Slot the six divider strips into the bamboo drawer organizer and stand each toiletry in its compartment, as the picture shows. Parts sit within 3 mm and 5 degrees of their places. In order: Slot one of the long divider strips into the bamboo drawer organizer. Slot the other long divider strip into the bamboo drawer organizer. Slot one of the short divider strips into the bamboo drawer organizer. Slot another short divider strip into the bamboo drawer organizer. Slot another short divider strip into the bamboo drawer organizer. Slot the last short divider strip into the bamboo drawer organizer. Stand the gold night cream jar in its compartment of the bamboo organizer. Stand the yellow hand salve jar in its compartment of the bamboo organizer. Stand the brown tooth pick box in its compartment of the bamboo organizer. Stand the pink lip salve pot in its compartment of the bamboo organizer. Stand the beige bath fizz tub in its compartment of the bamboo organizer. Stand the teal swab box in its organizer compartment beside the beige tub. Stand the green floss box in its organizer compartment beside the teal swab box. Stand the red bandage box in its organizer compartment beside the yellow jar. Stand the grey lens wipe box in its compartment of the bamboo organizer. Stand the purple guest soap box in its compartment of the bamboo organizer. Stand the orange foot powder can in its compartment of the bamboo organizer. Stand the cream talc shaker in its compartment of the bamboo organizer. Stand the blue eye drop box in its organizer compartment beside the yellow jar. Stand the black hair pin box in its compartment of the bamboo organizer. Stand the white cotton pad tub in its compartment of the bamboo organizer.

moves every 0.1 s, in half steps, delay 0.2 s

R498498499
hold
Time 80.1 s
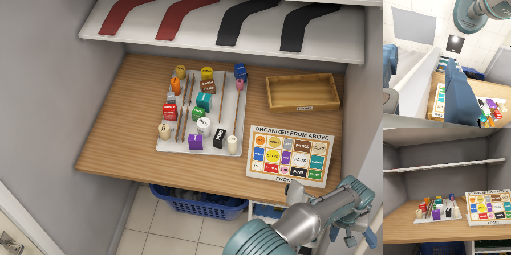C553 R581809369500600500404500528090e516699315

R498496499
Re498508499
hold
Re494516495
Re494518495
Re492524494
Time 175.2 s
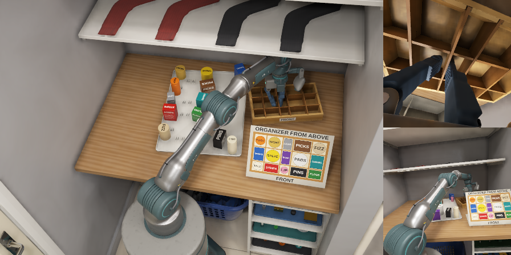C553 R566878555503598482600498503012e499809498

R494458500500498498500
R490458504498496498540
R472458513492488498540
R453458527486478498540
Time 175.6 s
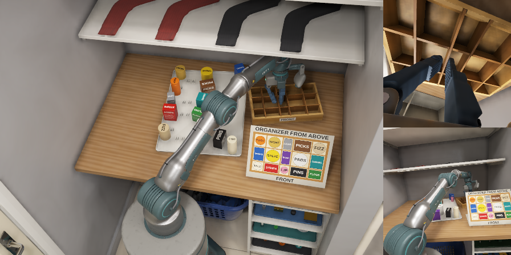C553 R566872556503598482600497504012e499809498

R424464540482468497528
R403474545478462496500
R389486547477458494500
R384494548477458494500
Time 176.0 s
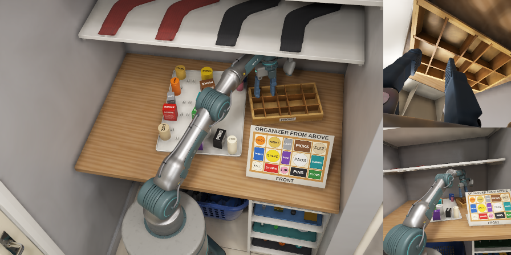C553 R555865562509596473598497522058e493809503

R383498548477458493500
R383498551480456490500
R385496553482454486500
R386492554485452486500
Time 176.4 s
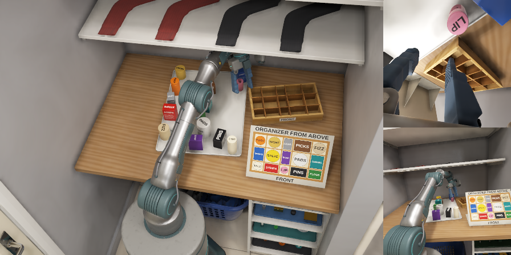C553 R531864573524590463586498551058e477806510

R387492556486450485500
R389492559489450485500
R391490559492450486500
R395490561496450488500
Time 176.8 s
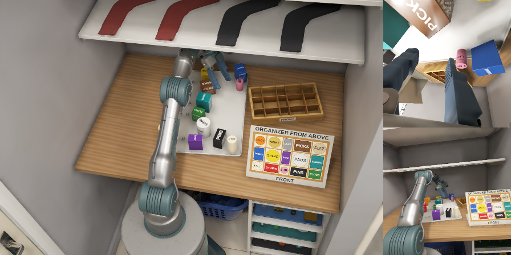C553 R508863585547582466563497578058e458802515

R396488564496448491500
R395488567496446493500
R393486570498444494500
R394484572499444496500
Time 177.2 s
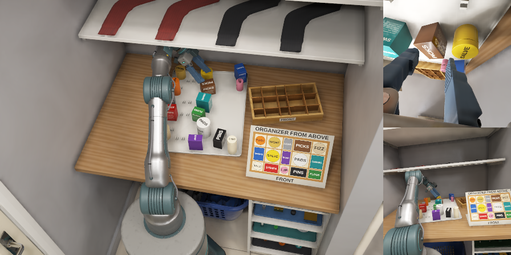C553 R485861599563575483529497596058e442800516

R401486570498448498500
R413488565498454496500
R433492550500466496500
R454498533500476498500
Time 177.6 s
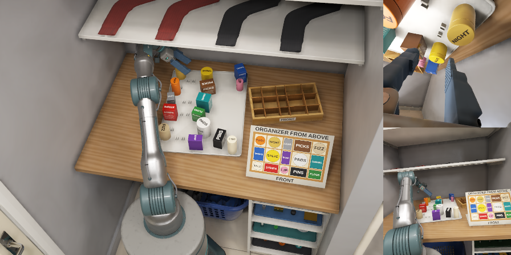C553 R464859614568573507491499600058e430800516

R479508516500486500500
R493518505
R500516498
hold
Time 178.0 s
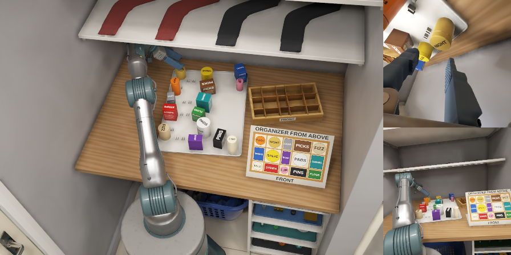C553 R455860621567572517476500597058e425802516

hold
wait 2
R503498497
R507498498
hold
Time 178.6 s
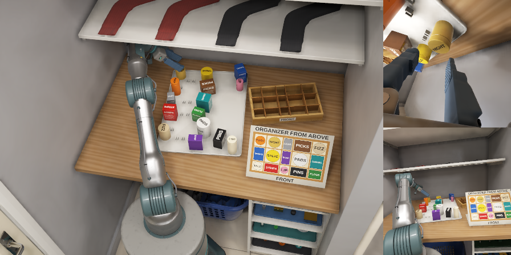C553 R455862621567572517476500597058e425803517

hold
R501496496
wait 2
R500506498
R500516498
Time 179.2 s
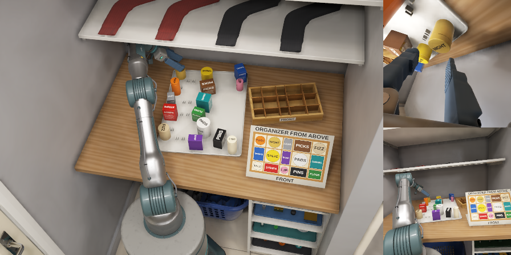C553 R456862621567572517476500597058e425802516

R500526498
R500526498
R501520494
R502512492502500500486
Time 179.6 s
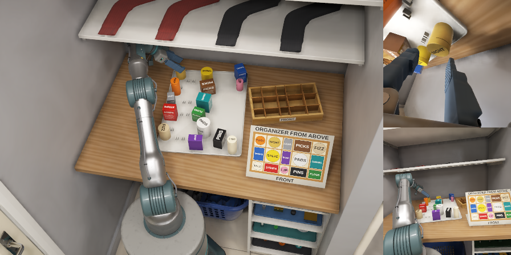C553 R455865621567572517476500597058e425803517

R504504493
R503500497500500500500
hold
R500496498
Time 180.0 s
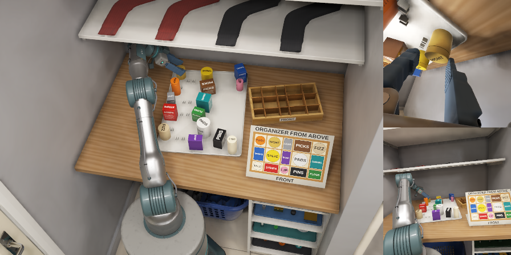C553 R456869620567572517476499597051e425803517

R501484496
R503468495500500500496
R512456486503498497500
R526454478501496494500
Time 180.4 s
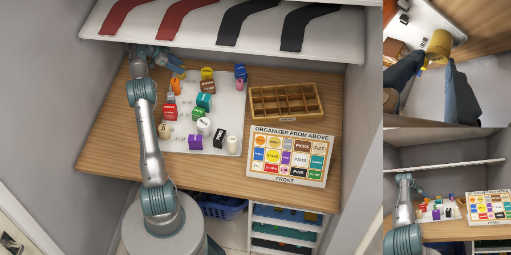C553 R456868620567572517476500597048e425803517

R549448461502492490500
R569442448504488486500
R586444439506486487500
R596454440504486489500
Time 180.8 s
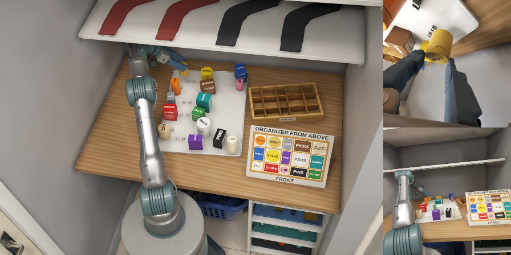C553 R461859616570569520473500596047e427795511

R604470445502488492500
R609482450501488496500
R610492452499488502500
R611496455498490504500
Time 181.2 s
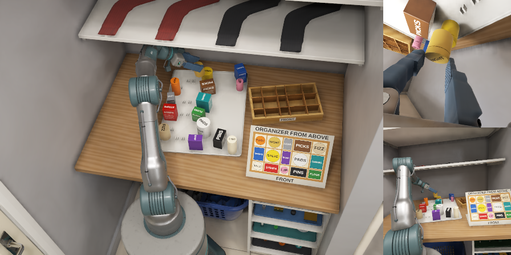C553 R480850604573562529463499593047e436779496

R615498457498492505500
R617502459497492507500
R617504458497492507500
R616506459496494507500
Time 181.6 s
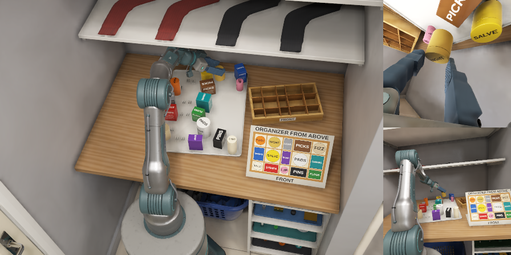C553 R503850595569564535456499590047e446772486

R615506459495494506500
R614508462495496504500
R614508462497496505500
R610510463498496503500
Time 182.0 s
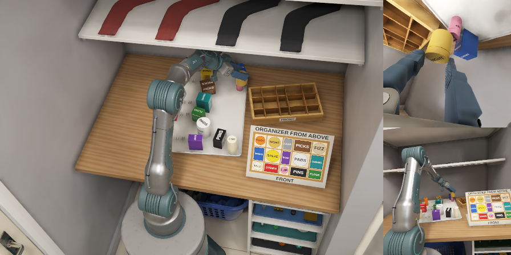C553 R528852587563569536451499587047e456771481

R591510469497496501500
R569508477497498501500
R539508486
R516510493
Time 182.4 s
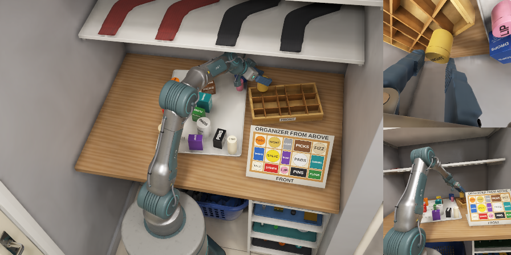C553 R551854580560571537448499585047e466773480

R501506498
hold
R497496498
R497496498500498500500
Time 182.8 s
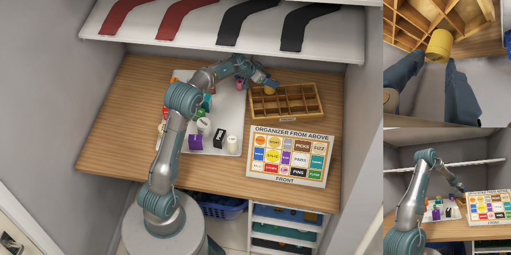C553 R557857578560572536448500585047e469775481

hold
hold
hold
hold
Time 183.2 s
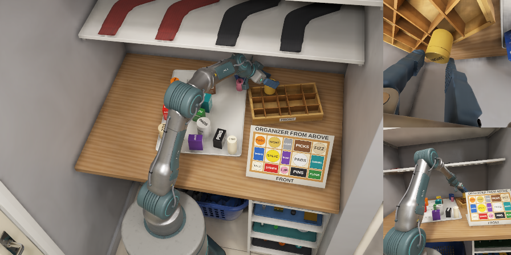C553 R556857578559572537447500585047e469775481

hold
R494496501
R493496500
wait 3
R498502499501500498500
R497510498504500498500
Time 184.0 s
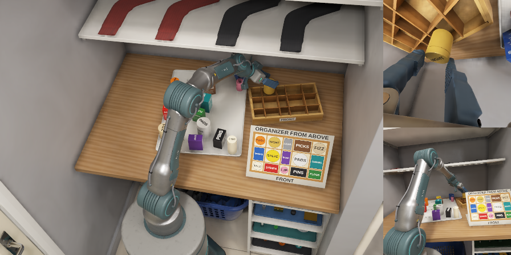C553 R556857579559572537447500585047e469775481

R497520498
R497524498501500498500
R498528499
R498530499
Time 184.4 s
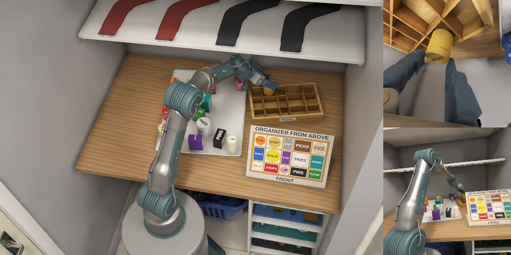C553 R556859579560571538447499585047e469775481

R498528499
R497520498
R497510498
R497506498
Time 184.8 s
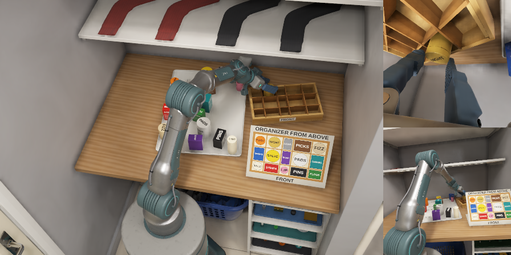C553 R556866579560570538447499585047e471777483

hold
hold
hold
R498498499500500500510
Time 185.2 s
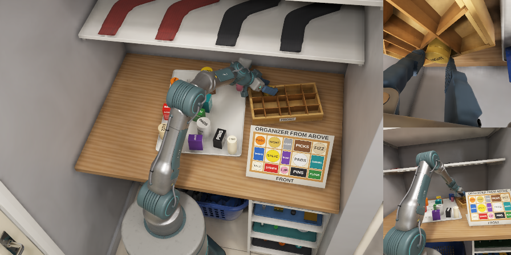C553 R556868579560570538447499585047e471777484

R498498499500500500506
hold
hold
R498496499
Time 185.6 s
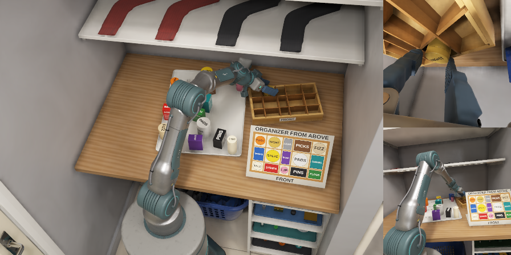C553 R556868579560571538447499585057e471777484

R497492501
R495484501
R495472501
R485468505500498500513
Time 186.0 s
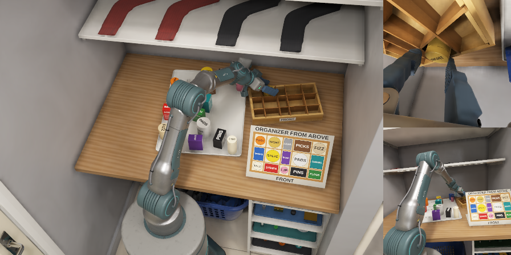C553 R556868579560571538447499585054e471777484

R468472511500494500500
R437480522500490500500
R407482536500484500500
R384482548500480500500
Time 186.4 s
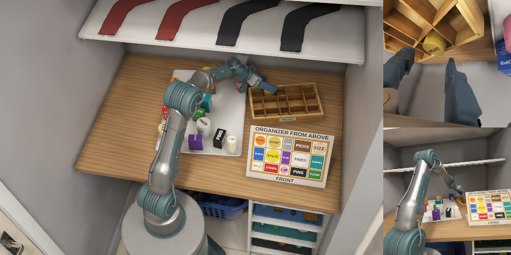C553 R551863581559571539445499583067e469776483

R375484552499478502500
R373486554499476502500
R373486555499476502500
R372490556500476500500
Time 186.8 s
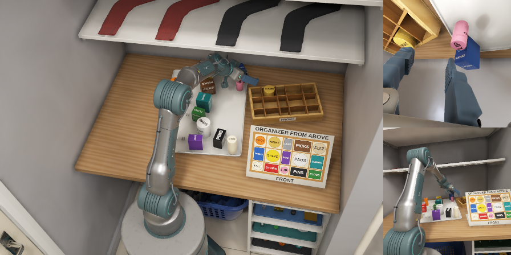C553 R528860591553571547434500575067e460773482

R372492556500476500500
R375492556500476503500
R379492555500478503500
R397496546501480502500
